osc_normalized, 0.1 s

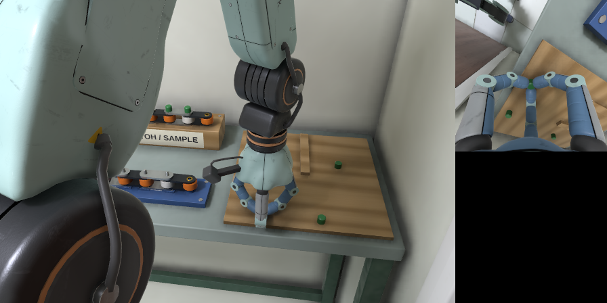R 313 -135 861, 0 0 -100, 100 0 0, 9, tips 0 -13 131, 11 6 132, -11 6 131. Base. Camera -169 -153 1326, 81 13 -57, 15 -99 -1

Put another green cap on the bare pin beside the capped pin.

[0.002, 0.006, 0.031, 0.000, 0.000, 0.000, 1.00, 0.000, 0.000, 0.000, 0.000, 0.000, 0.000, 0.000, 0.000, 0.000, 0.000, 0.000, 0.000]
